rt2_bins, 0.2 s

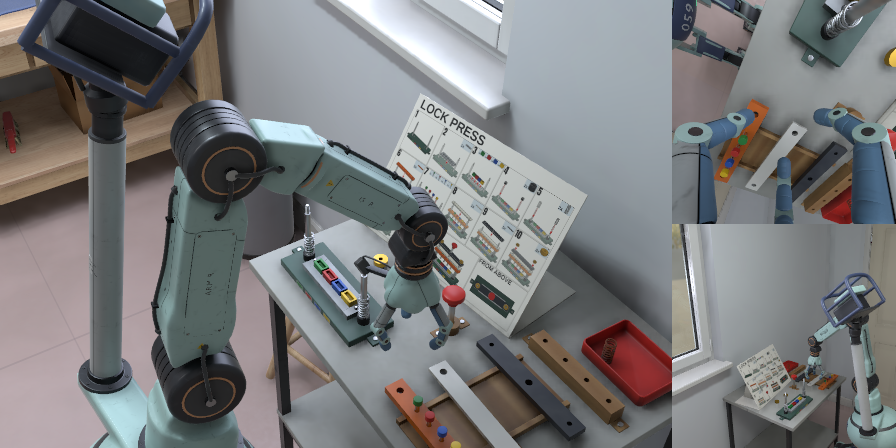R 314 -77 913, 1 0 -100, 100 -9 1, 76, tips 0 -46 146, 40 23 147, -40 23 146. Base. Camera -353 -783 1990, 45 61 -65, 81 -59 0

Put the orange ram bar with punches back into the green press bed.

0 118 94 120 128 128 128 119 128 128 128 128 128 128 128 128 128 128 128 128
